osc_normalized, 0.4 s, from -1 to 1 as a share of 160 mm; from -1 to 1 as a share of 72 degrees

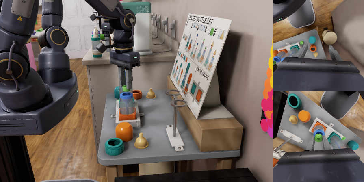R 399 -90 158, 0 0 -100, -66 75 0, 26. L 326 243 231, 0 0 -100, 34 94 0, 75. Base. Camera 440 -873 432, 0 93 -36, 100 -1 -3

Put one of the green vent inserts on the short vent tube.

[-0.001, 0.008, -0.011, 0.000, 0.000, 0.000, 0.64, 0.000, 0.000, 0.000, 0.000, 0.000, 0.000, -0.37, 0.000, 0.000, 0.000]
